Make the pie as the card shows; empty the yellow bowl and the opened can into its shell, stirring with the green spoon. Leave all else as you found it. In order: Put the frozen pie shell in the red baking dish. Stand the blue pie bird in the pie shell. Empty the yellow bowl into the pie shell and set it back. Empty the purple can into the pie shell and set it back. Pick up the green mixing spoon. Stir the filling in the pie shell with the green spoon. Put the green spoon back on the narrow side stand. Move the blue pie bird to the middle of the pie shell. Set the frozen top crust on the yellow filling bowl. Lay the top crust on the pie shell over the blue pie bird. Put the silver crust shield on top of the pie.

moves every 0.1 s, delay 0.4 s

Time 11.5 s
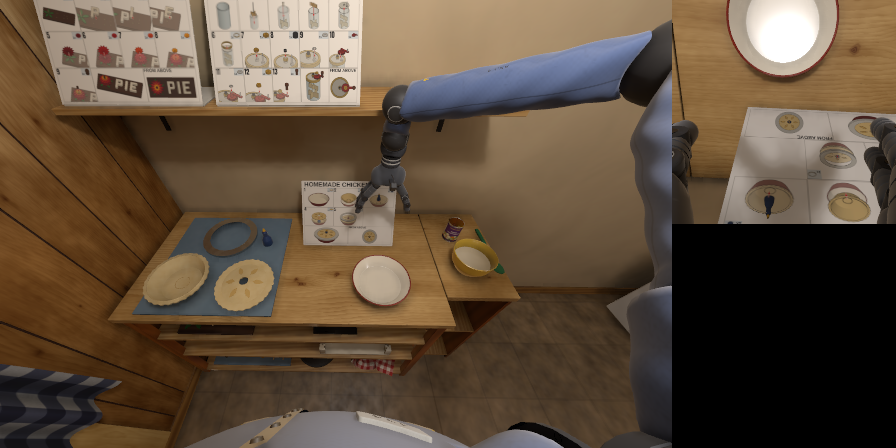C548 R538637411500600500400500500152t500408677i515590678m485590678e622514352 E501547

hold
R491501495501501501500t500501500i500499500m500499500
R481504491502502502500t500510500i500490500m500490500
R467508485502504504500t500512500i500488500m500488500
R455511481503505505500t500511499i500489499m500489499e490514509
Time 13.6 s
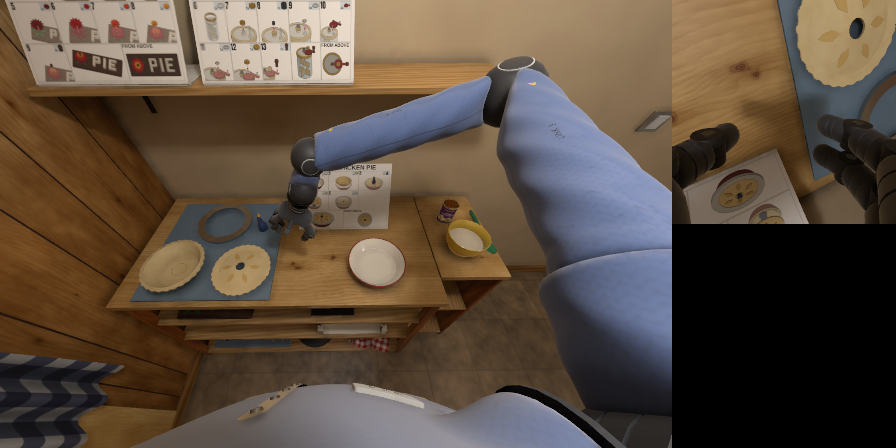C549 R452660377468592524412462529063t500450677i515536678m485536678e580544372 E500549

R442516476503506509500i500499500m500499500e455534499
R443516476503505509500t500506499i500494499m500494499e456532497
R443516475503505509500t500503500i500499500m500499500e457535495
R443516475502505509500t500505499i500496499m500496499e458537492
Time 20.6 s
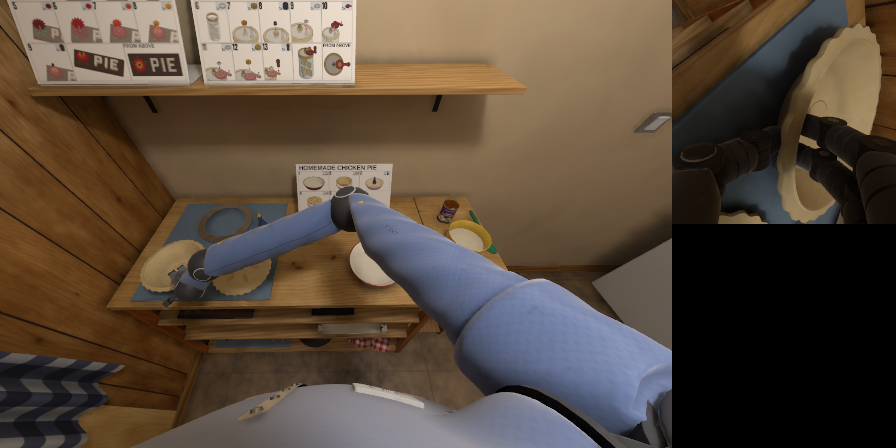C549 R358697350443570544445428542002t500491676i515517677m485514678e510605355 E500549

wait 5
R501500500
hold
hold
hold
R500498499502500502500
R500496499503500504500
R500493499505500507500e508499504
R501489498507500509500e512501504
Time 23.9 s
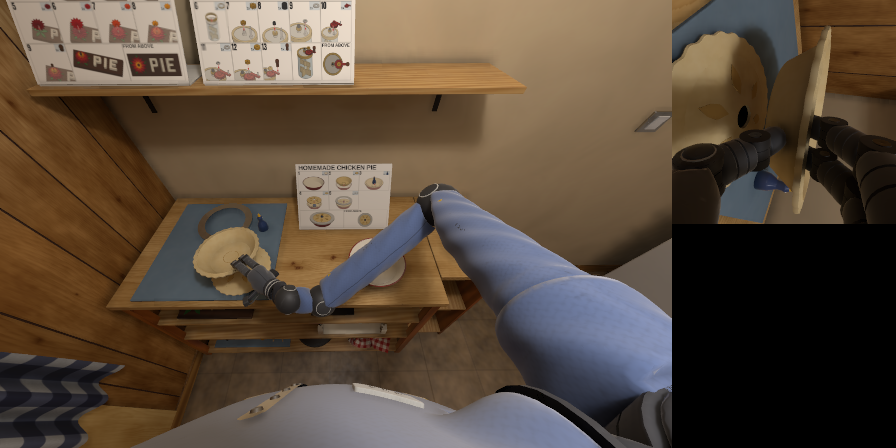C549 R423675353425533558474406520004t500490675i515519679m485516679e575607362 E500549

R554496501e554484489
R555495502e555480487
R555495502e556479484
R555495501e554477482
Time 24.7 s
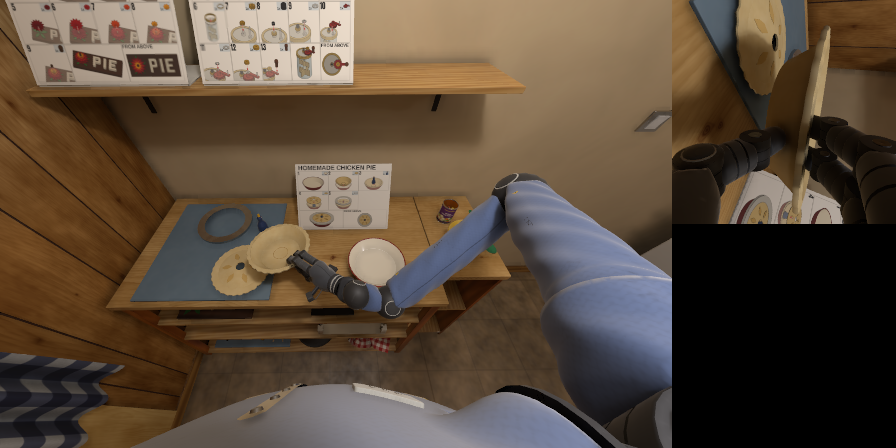C549 R470671355425532558474405520004t500490675i515519679m485516679e618592353 E500549

R555495501e561478457
R555495501e563478450
R555495502t500502500i500493497m500493497e560479445
R555495502e556479441
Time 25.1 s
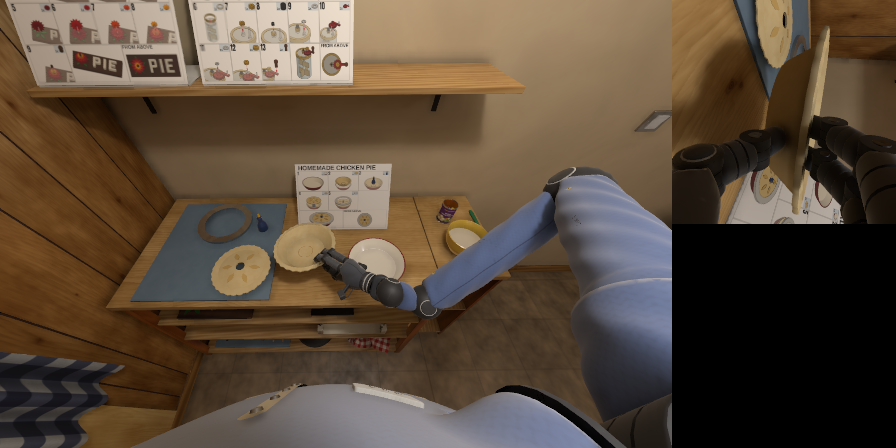C549 R493670356425532558475405520004t500490675i515519679m485516679e640581343 E500549

R555495502e553477438
R555494502e546478437
R555495502e542478436
R554495502e537481435
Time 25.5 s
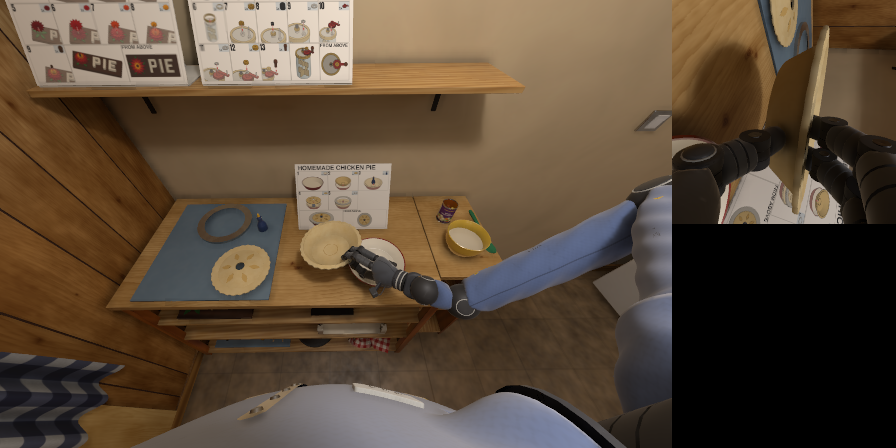C549 R517668358425532558475405520004t500490676i515519678m485515679e665573321 E500549

R550495502e532491431
R544495501e528499429
R537496501e520501441
R530496501e513499456
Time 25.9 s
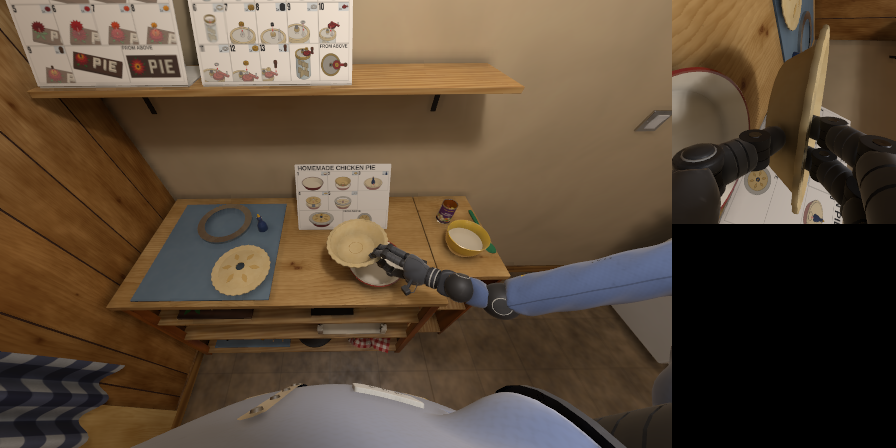C549 R540667359425532558475405520004t500490676i515518678m485515679e682564294 E500549

R520496501e508499470
R513498500e506499479
R506498500e502501489
hold
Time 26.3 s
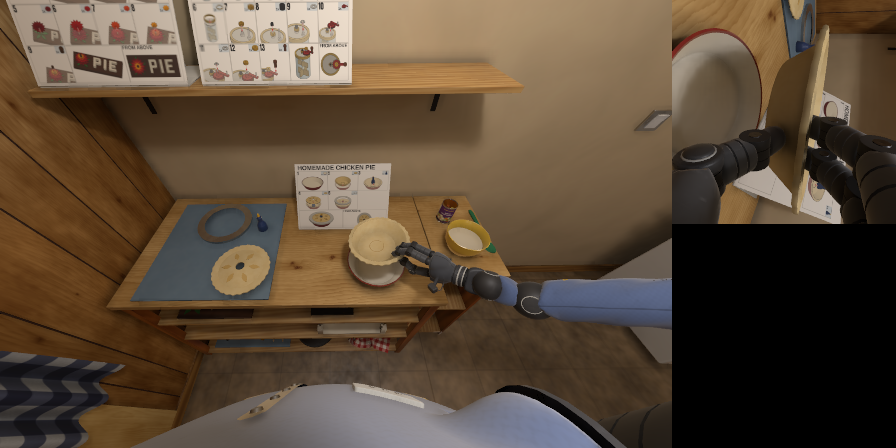C549 R556665360425532558475405519004t500490676i515518678m485515679e691563271 E500549

hold
hold
hold
hold
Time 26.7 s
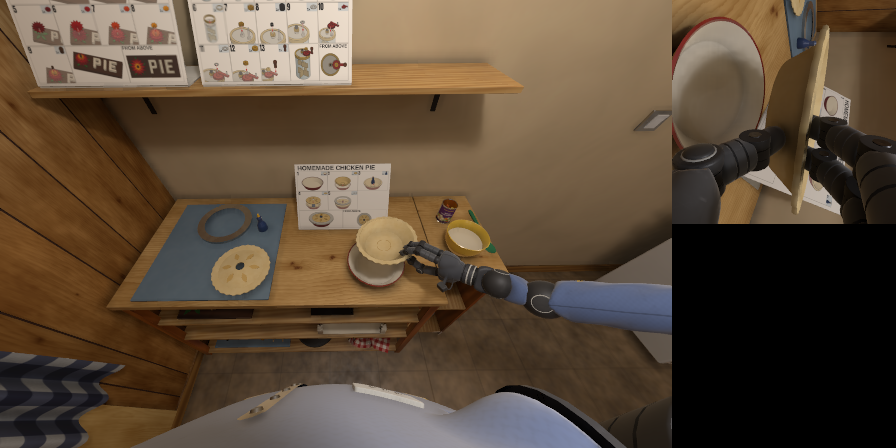C549 R560665360425532558475405520004t500490676i515518678m485515679e692564265 E500549

R498497499
hold
R498498499
R498499499501500501500
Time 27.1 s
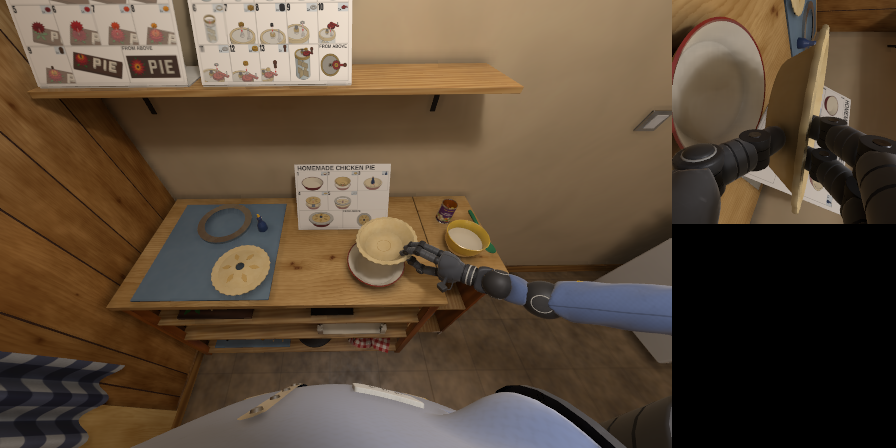C549 R560665360425532558475405520004t500490676i515518678m485515679e692564265 E500549

hold
R499499499
R499502499500500500500
R499506498
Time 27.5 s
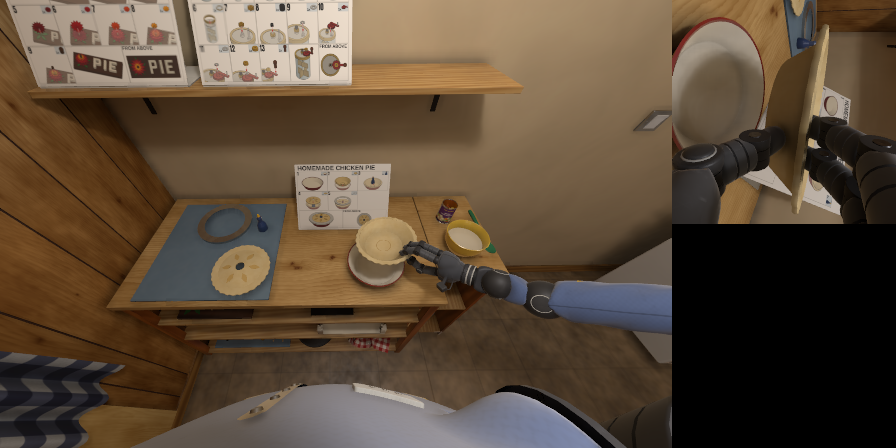C549 R560665360425532558475405519004t500490676i515518678m485515679e692564266 E500549

R498512497500500499500e500509499
R498518496499500499500e499513500
R499522495499500499500e497514504
R499523496499500498500e497514504
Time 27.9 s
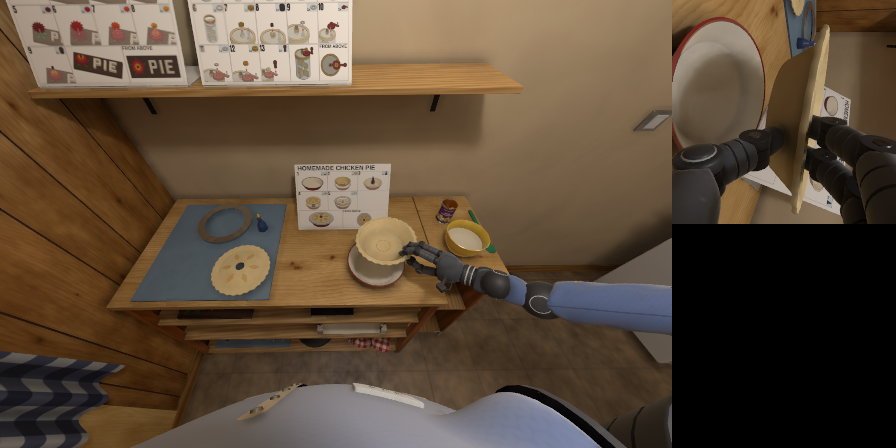C549 R560667360425532558475405520004t500490676i515518678m485515679e692564267 E500549

R498522497499500497500e498513502
R497520497498500497500
R497516498496500495500
R498514499495500494500
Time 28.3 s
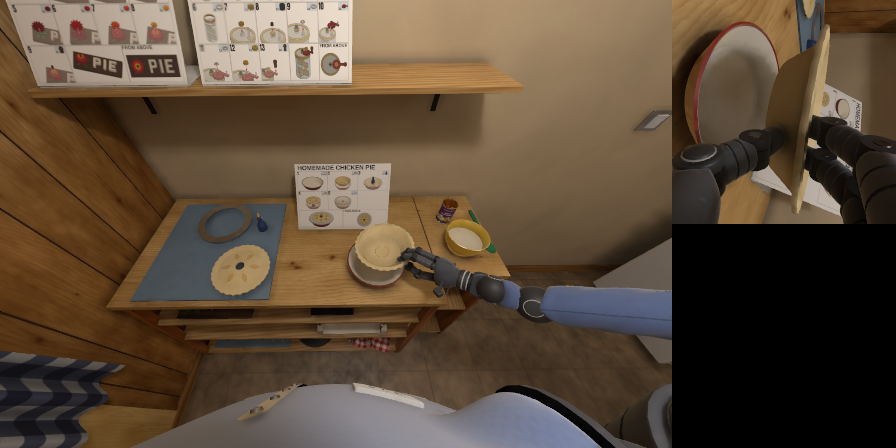C549 R560676359426535557472406521004t500490676i515518678m485515679e691570268 E500549

R498510500495500493500
R498508500496500494500
R498504500497500495500
R499502500498500497500
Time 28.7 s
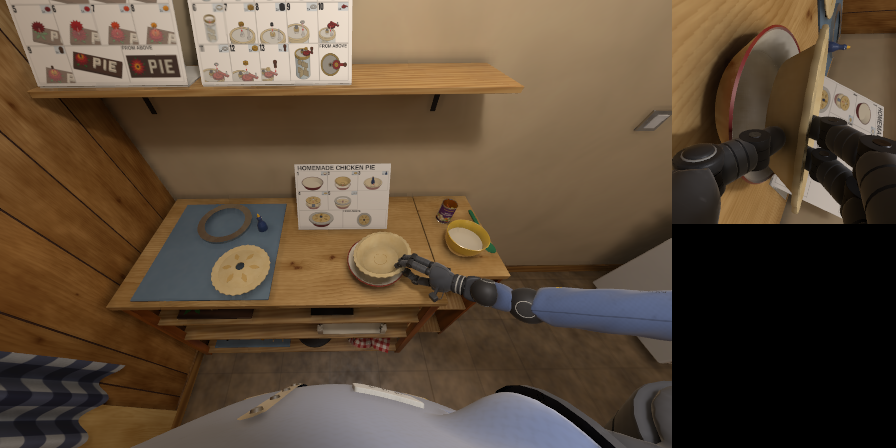C549 R559684358428543555466410526004t500490676i515518678m485515679e690573270 E500549

R499500499
hold
R499498499500500500500
hold
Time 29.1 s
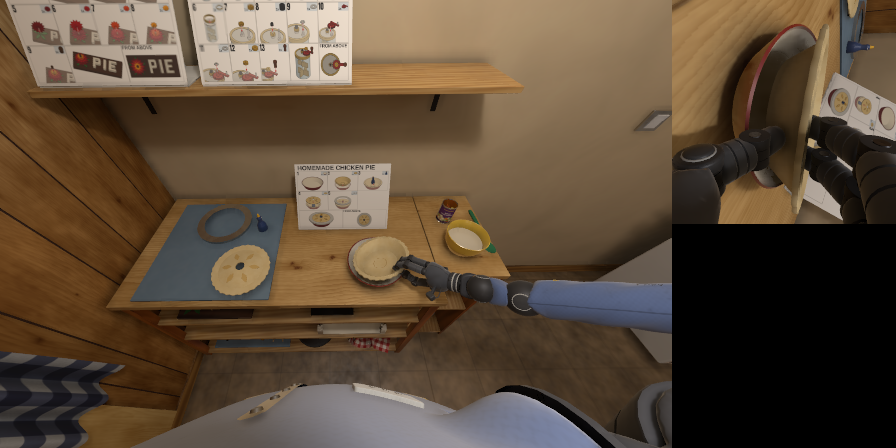C549 R559688359432551553460414531004t500490676i515518678m485515679e690572272 E500549

hold
R498497499500500499500t500502500i500496499m500495498
R498496500499500498500t500501500i500499500m500498500
R498495500499500498500t500499500i500501500m500501500
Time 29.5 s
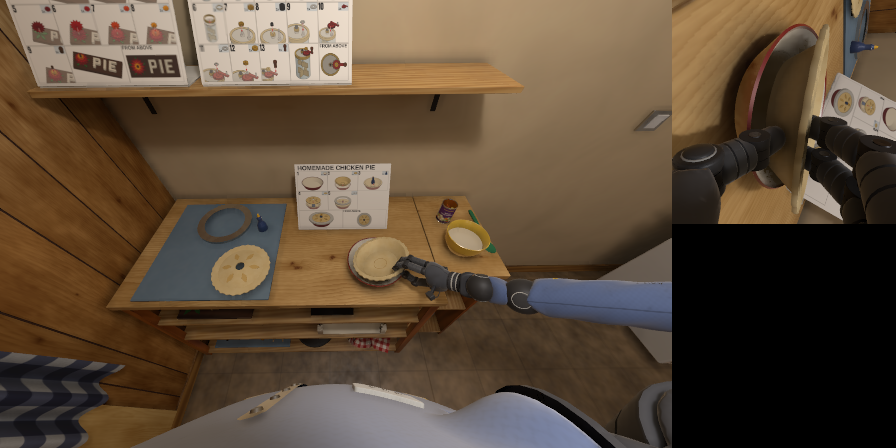C549 R559688359432551552459414531004t500490676i515518678m485515679e690572272 E500549

R498494499499500498500t500498500i500502500m500502500
R499495498498500498500t500496500i500503499m500503499
R501496498t500501499i500499499m500499499
R503497497499500499500t500496500i500504500m500503500
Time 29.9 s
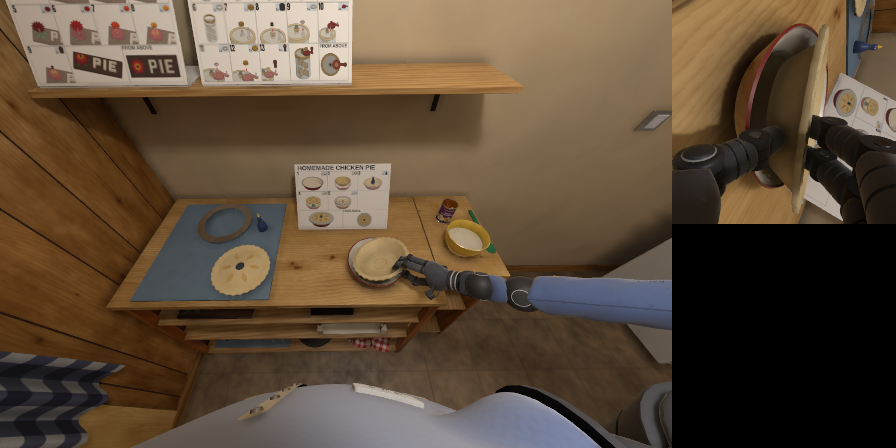C549 R559687359433554551457416532006t500489676i515519679m485516680e690571273 E500549

R503497496499500498500t500487500i500507500m500507500
R504498495t500485500i500505500
R504498495499500499500t500490500i500499500m500502500
R505499495500500500500t500491499i500500499m500503499
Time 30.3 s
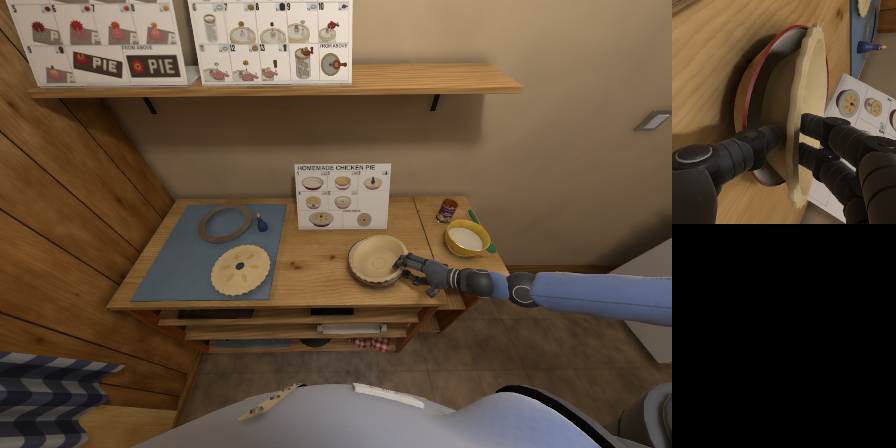C549 R559686358434556550456417534011t500486676i515521678m485518679e690570271 E500549

R505500494501500501500i500501500
R506501493502500502500i500501500
R505501494502500503500t500503500
R502502497t500505501
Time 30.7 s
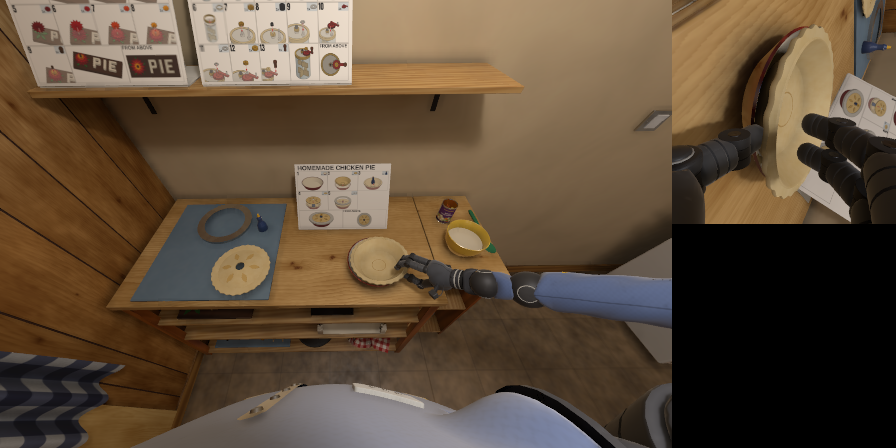C549 R561686357435558550454418535031t500470677i515524678m485524679e691569269 E500549

R499503500t500499501
Rt500501499i500498499m500498499
R499500499t500502500i500501500m500501500
R503496495
